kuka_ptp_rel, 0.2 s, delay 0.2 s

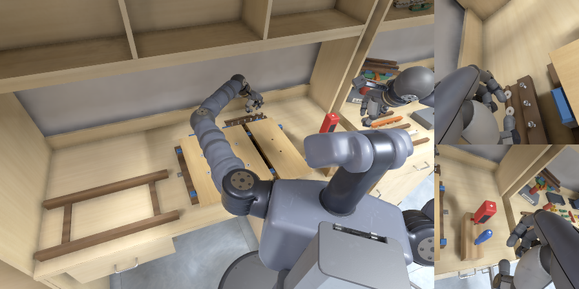R joints 146 35 -87 117 -70 95 -98, 360 -81 1135, 0 0 -100, 100 0 0, 10, tips 18 29 106, 18 65 108, 6 43 74, -10 40 66, -22 39 59. L joints 88 41 -90 56 108 -56 -32, 703 283 824, -1 0 -100, -75 66 0, 11, tips 18 -29 107, 18 -65 108, 6 -43 74, -10 -40 66, -21 -39 60. Torso joints 534. Base. Camera -314 183 1624, 66 19 -72, 28 -96 1

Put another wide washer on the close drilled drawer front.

R: GRIP(10.0)
L: PTP_REL {A1 -0.23, A2 -0.71, A3 0.32, A4 -1.60, A5 0.23, A6 -0.16, A7 -0.76}
L: GRIP(11.2)
